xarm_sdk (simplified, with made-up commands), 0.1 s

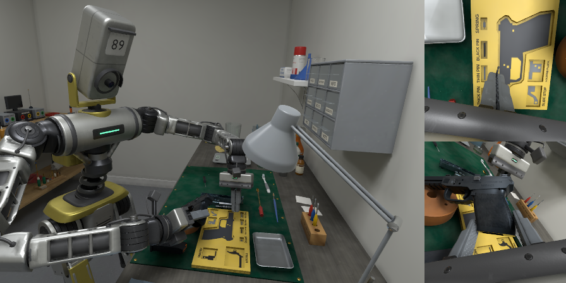R 467 14 988, 16 96 -23, 67 7 73, 57. L 494 203 946, 15 -21 -97, -97 -24 -10, 2. Base. Camera 842 -518 1401, -51 82 -27, 84 54 4
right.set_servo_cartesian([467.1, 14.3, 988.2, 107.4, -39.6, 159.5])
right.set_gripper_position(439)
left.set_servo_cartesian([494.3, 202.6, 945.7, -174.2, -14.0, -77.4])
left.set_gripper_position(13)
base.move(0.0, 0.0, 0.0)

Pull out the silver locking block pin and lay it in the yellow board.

right.set_servo_cartesian([467.1, 14.3, 988.6, 107.2, -39.8, 159.7])
right.set_gripper_position(362)
left.set_servo_cartesian([509.2, 214.4, 928.9, -178.8, -3.4, -66.6])
left.set_gripper_position(0)
base.move(-0.1, 0.1, 0.0)
